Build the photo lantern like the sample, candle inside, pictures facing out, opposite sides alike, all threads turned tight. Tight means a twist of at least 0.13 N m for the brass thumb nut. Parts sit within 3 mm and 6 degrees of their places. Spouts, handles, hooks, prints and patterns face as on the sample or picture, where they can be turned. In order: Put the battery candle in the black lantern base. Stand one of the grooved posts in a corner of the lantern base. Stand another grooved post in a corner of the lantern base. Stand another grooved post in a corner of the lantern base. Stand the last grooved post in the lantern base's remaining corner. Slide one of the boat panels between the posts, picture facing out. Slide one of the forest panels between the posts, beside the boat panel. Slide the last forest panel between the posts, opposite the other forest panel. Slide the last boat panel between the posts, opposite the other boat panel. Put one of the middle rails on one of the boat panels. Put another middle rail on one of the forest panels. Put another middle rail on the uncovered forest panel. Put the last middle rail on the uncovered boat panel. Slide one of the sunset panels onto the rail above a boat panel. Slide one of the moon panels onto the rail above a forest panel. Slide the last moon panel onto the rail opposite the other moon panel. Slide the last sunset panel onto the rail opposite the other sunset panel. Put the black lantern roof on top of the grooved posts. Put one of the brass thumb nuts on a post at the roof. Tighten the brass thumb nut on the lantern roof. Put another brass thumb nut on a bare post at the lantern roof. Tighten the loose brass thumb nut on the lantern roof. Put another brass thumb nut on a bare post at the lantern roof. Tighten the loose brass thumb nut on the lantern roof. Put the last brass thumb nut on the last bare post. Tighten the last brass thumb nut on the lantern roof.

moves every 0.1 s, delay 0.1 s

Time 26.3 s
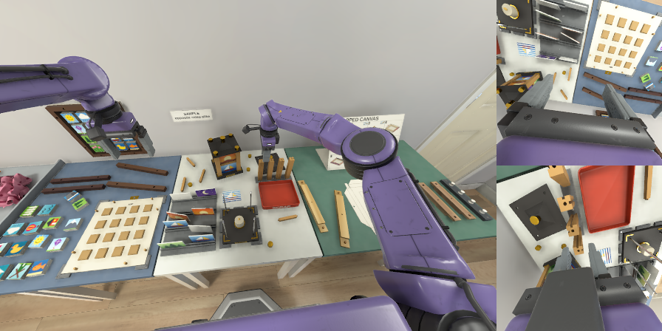C548 R519634384499600499506499400035e563562313 L411591342500600500401500488094e406520260

hold
hold
hold
hold
hold
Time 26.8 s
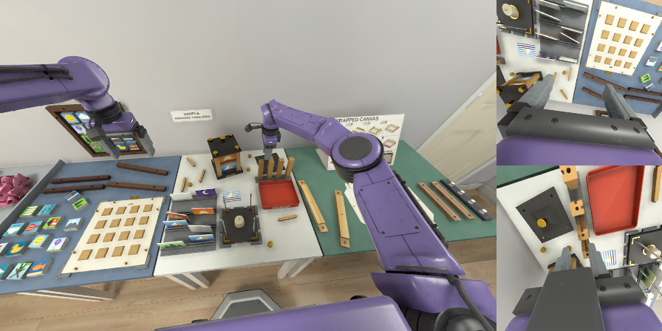C548 R521635387500600500506500400035e559566314 L411591343500600500401500488094e406520260

R497501498
R493503496500499500500
R488506493500498500500
R485510491500497500500
R486514491500497500500
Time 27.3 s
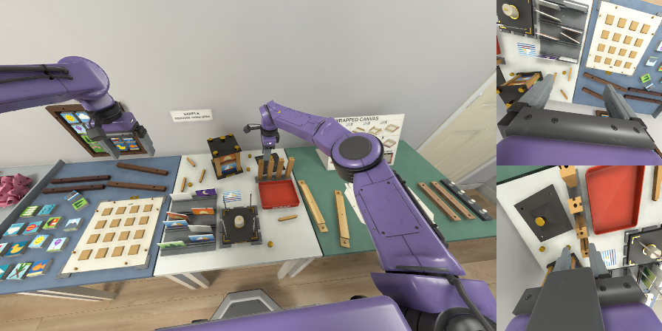C548 R519636386500600500507500400035e559566314 L411591343500600500401500488094e406520260

R489517493500497500500
R494517496
R497515498
R499511500500500500500
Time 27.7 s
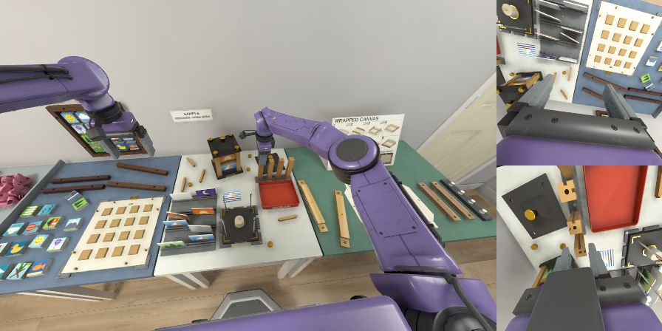C548 R515641384500600500510500401035e558568314 L411591343500600500401500488094e406520260

R500508500
hold
hold
hold
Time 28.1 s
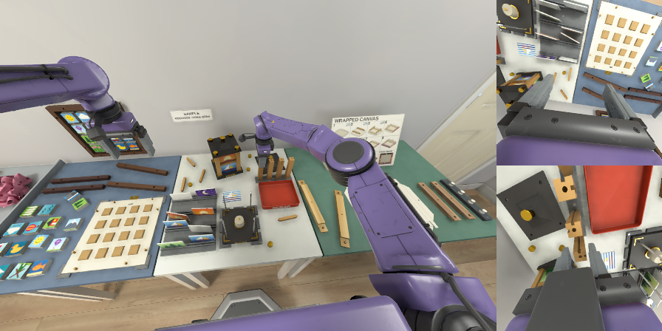C548 R515645384500600500510500401035e558569314 L411591343500600500401500488094e406520260

R500500499500500500482
hold
R500500500
hold
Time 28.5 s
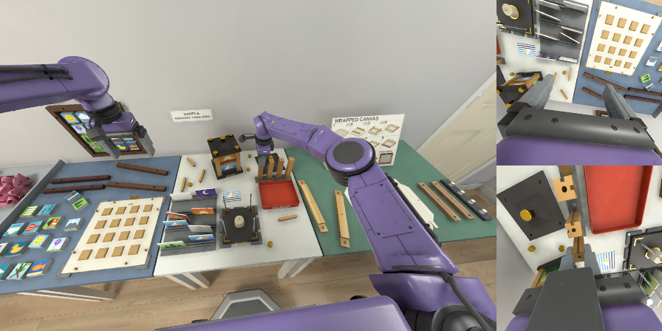C548 R515645383500600500510500401021e558569314 L411591343500600500401500488094e406520260

hold
hold
R500495500
R500489499
R498477498
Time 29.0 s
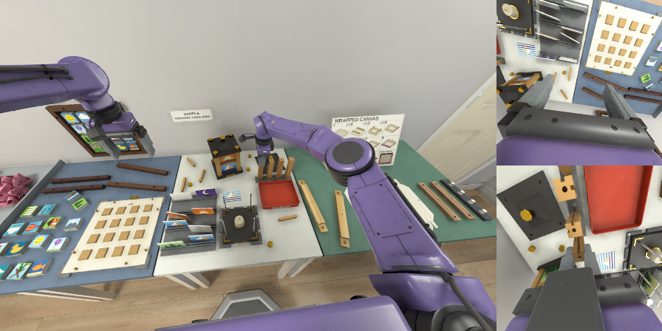C548 R515645383500600500510500401021e558569314 L411591343500600500401500488094e406520260

R496468494
R490460486
R483458477
R474459466
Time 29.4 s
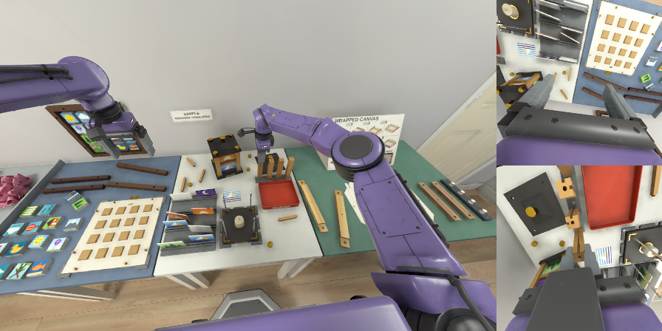C548 R514635382500600500510500401021e560563313 L411591343500600500401500488094e406520260

R468462458
R464464453
R463464451
R463465451e495470488
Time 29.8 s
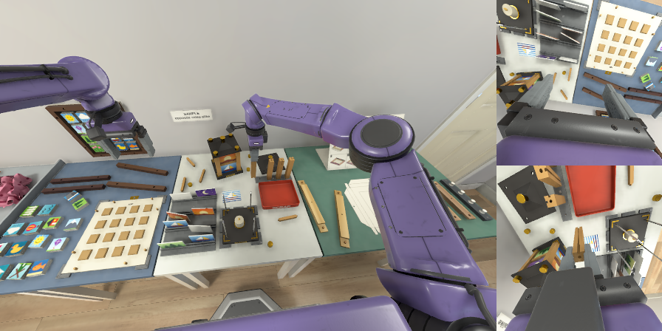C548 R504622369500600501510501401021e562552310 L411591343500600500401500488094e406520260

R463465451
R462465451
R462465451
R463468453
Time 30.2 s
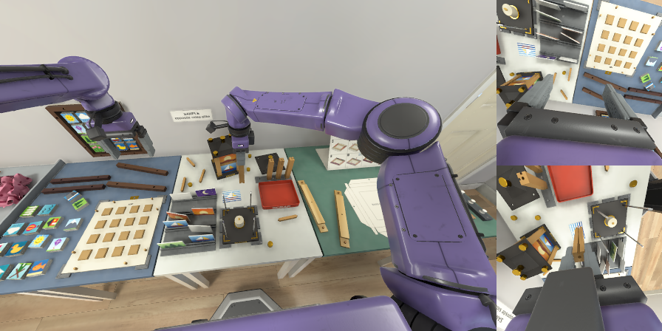C548 R491610353500600500510500401021e560543306 L411591343500600500401500488094e406520260

R466472456
R472480464
R479488473
R488497484
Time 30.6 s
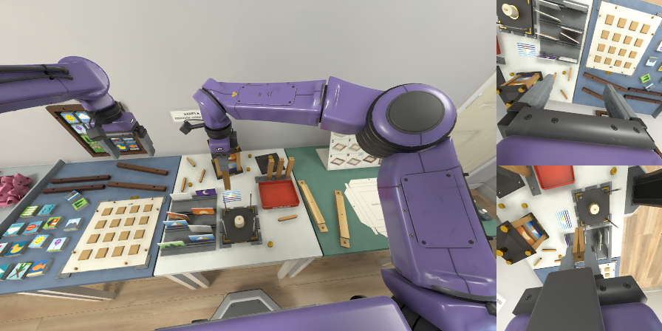C548 R479600338500600500510500401021e555536303 L411591343500600500401500488094e406520260

R495501493
R499503498
hold
hold
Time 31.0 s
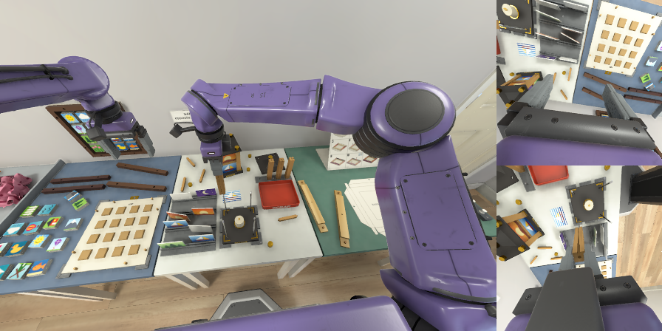C548 R476599333500600500510500401021e554536302 L411591343500600500401500488094e406520260

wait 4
R500501500
R500503500
R501505500
R501507500501500500500
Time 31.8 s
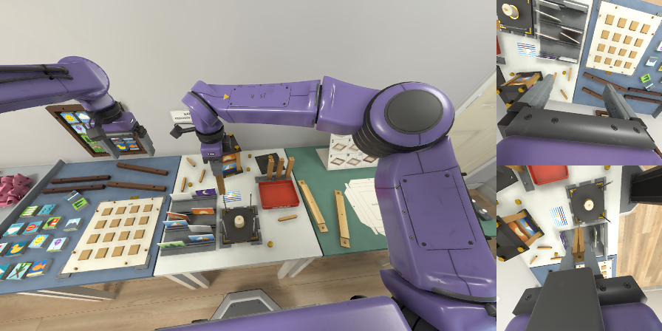C548 R476600333500600500510500401021e554536302 L411591343500600500401500488094e406520260

R501507500
R500507500
R500507500
R500507500
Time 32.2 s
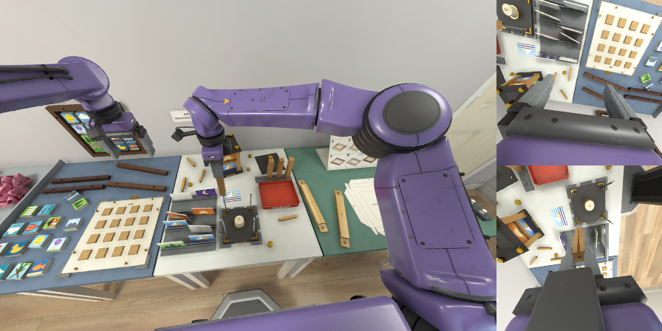C548 R476602333500600501510501401021e554537303 L411591343500600500401500488094e406520260

R500507499
R500507500
R500507500
R500505500
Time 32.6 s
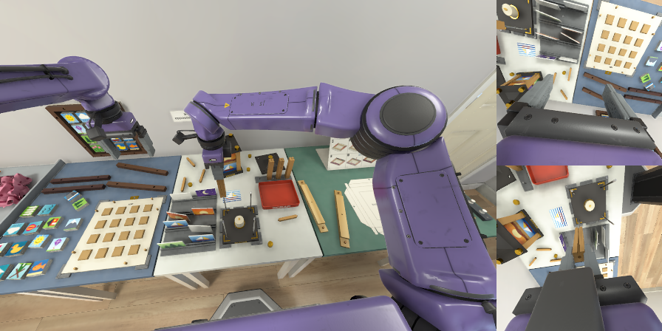C548 R476605333500600501510501401021e554538303 L411591343500600500401500488094e406520260

hold
hold
hold
R501505499
R501512500
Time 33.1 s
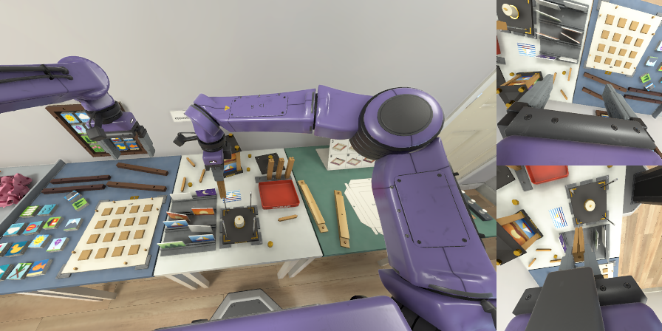C548 R476606333500600501510501401021e554538304 L411591343500600500401500488094e406520260

R501525500
R500535500
R500543500500500499500
R499546500
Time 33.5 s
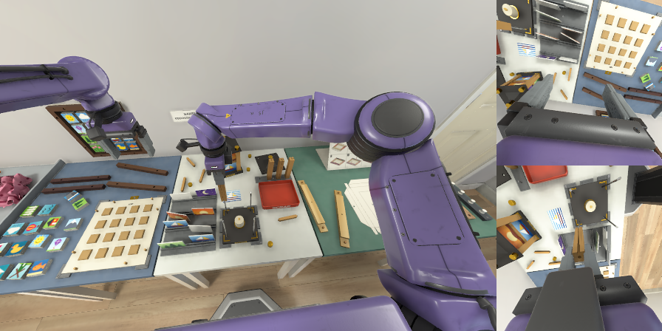C548 R476613333500600501510501401021e554541305 L411591343500600500401500488094e406520260

R500547500
R500546499
R500542499500500499500
R500536499
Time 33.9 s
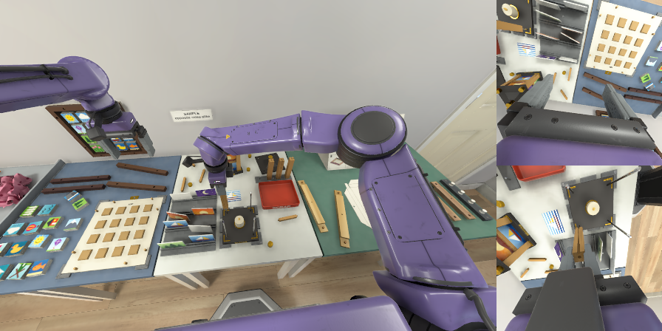C548 R476629333501600501510500401021e552549309 L411591343500600500401500488094e406520260

R500527500500500499500
R500519500500500499500
R500511500
R500507500
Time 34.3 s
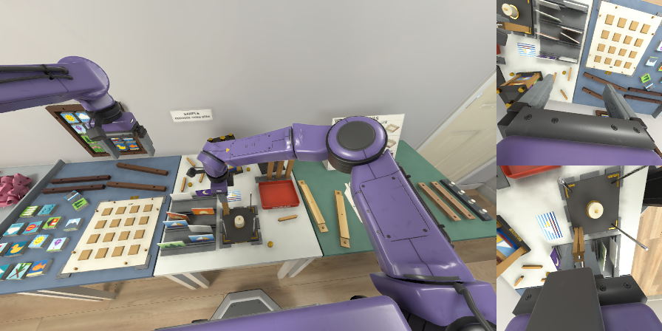C548 R476640333502600500510500401021e550554310 L411591343500600500401500488094e406520260

hold
hold
hold
R501501500500500499513
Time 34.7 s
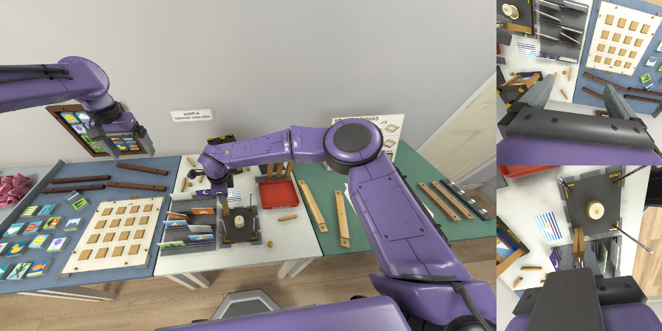C548 R476641333502600500510500401021e550555311 L411591343500600500401500488094e406520260

hold
hold
hold
R500497500
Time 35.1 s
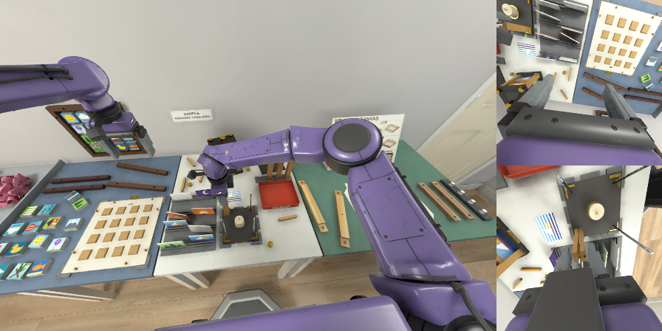C548 R476642333503600500510500401034e549555310 L411591343500600500401500488094e406520260

R500493500
R502485501e503489497
R505476504e506485496
R512472510500500501503e513483496
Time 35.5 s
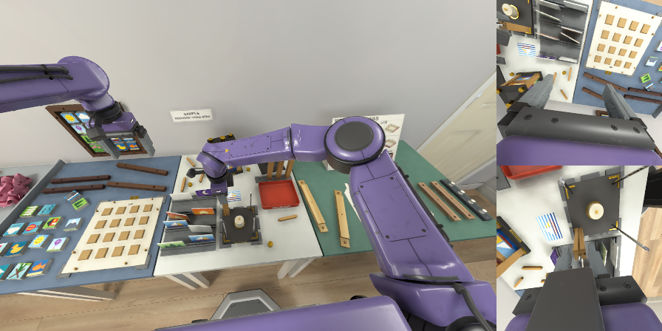C548 R477639333503600501510500401034e550554310 L411591343500600500401500488094e406520260

R522473518
R533481527
R543490535
R548499539
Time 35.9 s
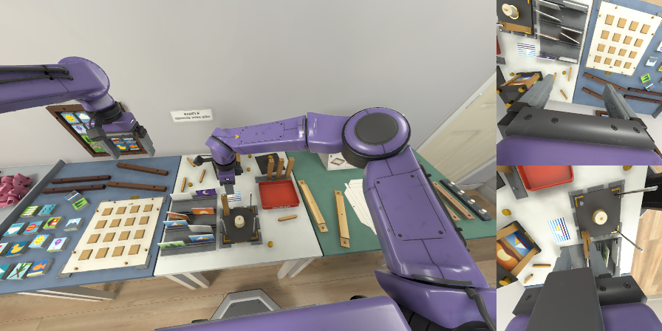C548 R484631340502600501510500401037e556549309 L411591343500600500401500488094e406520261

R551503542
R551505542
R551505542500500500500
R551505542500500501500
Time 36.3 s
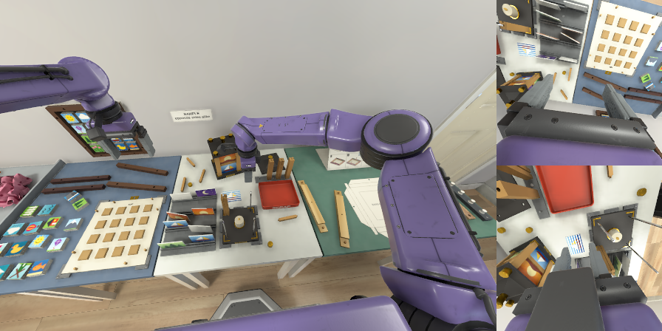C548 R501631354502600500510500401037e566550309 L411591343500600500401500488094e406520260

R552505542
R552504542
R552504542
R551505542500501500500
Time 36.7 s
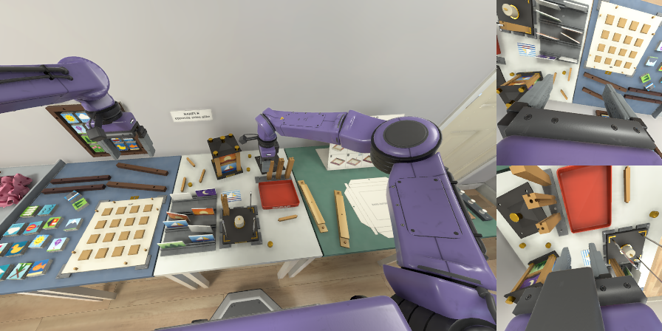C548 R519633369501600500510500401037e573554310 L411591343500600500401500488094e406520260

R550505542
R549505540
R545504537
R536503529
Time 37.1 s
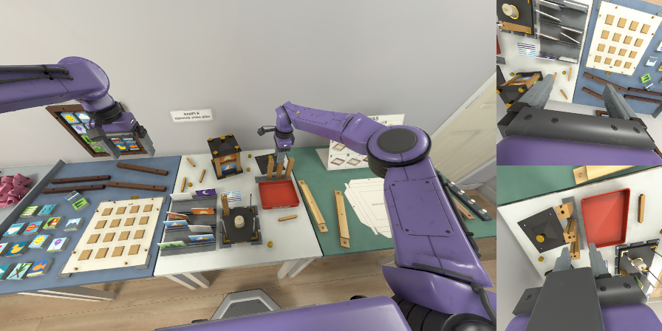C548 R536635383500600499509499400037e575559311 L411591343500600500401500488094e406520260

R525502521501500500500
R514501512
R507500506
R502499502500500500500
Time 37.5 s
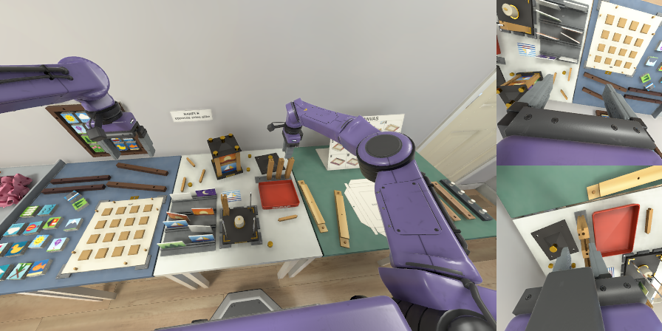C548 R545635390500600500509500400037e573564312 L411591343500600500401500488094e406520260

hold
R500500500
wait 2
R497501497
R493503494
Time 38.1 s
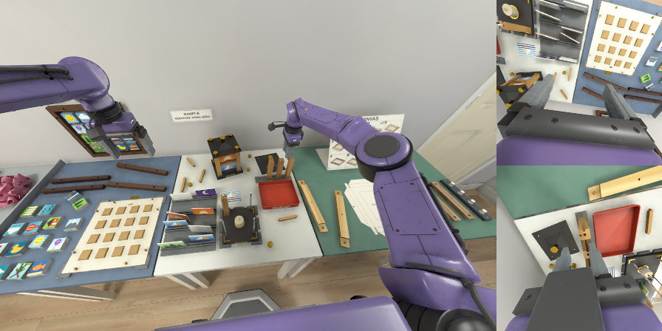C548 R545635390500600500509500400037e572564312 L411591343500600500401500488094e406520260

R488507491
R486510490500499500500
R487514490
R490516492
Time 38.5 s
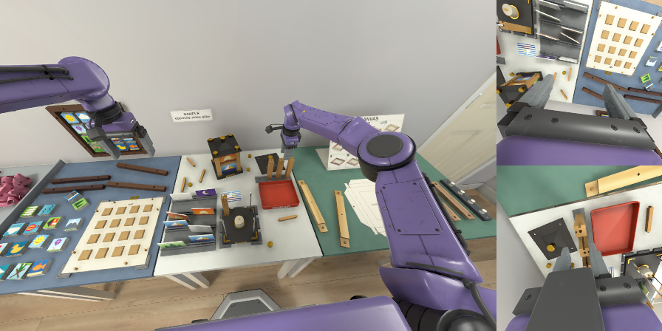C548 R542637388500600500510500400037e573564312 L411591343500600500401500488094e406520260

R494517495
R497516498
R499512500
R500508500
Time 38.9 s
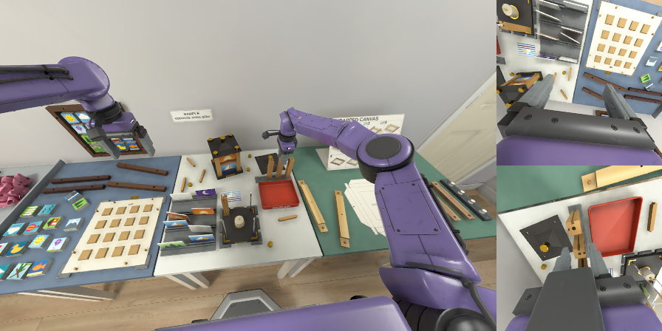C548 R539643386500600500510500401037e573566312 L411591343500600500401500488094e406520260

hold
hold
hold
R500500500500500500481
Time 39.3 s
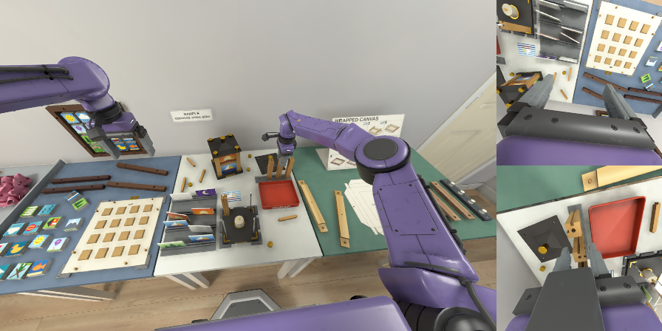C548 R539645386500600500510500401037e573567313 L411591343500600500401500488094e406520260

hold
hold
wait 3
R500495500
R500489500
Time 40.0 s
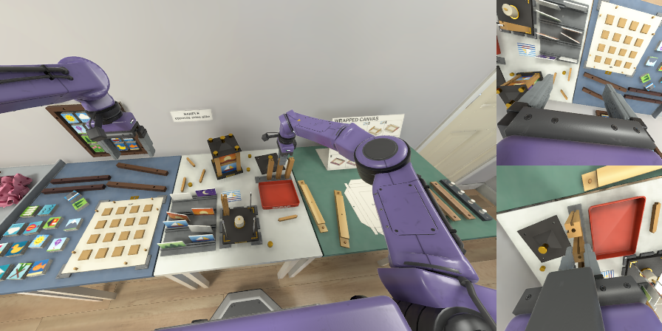C548 R539645386500600500510500401021e573567313 L411591343500600500401500488094e406520260

R499476499
R498464497500502500500
R496449494500505500500
R494440491500508500500
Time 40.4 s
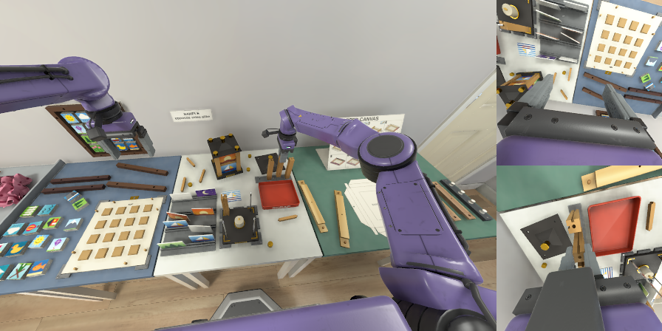C548 R539639385500600500510500400021e574563312 L411591342500600500401500488094e406520260

R489434485500513500500
R484434478500519500500
R477442468500528500500e506461483
R471453459499536500500e506464482
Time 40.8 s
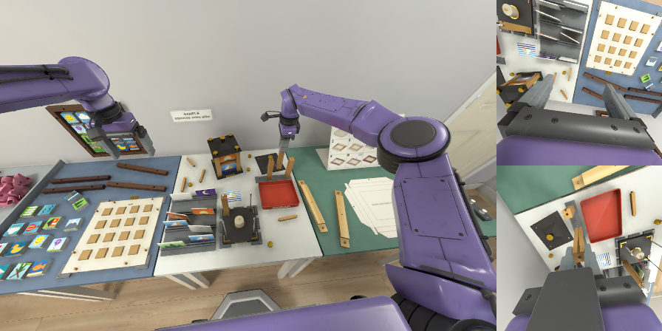C548 R536618381500600500496500400021e576552308 L411591343500600500401500488094e406520260

R463467450499545500500e506468482
R458476443499551501500e506473483
R454483439500555501500
R454485437499557500500
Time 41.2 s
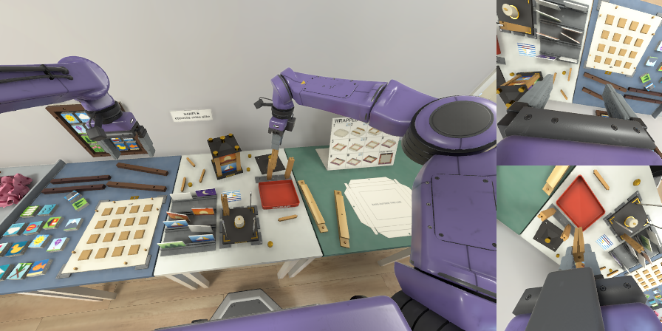C548 R524604366500600500451500413021e578540302 L411591343500600500401500488094e406520260

R455487438499555500500
R458489442499552500500
R465494453499542500500
R474499465499532501500
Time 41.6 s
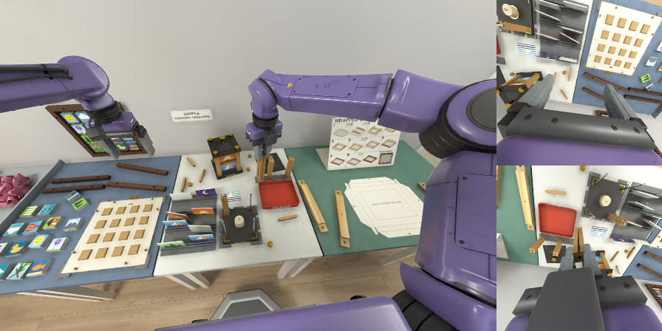C548 R509599346500600500408501460021e578533298 L411591343500600500401500488094e406520260

R484503479499519501500
R493505490500510501500
hold
R500502499500501500500
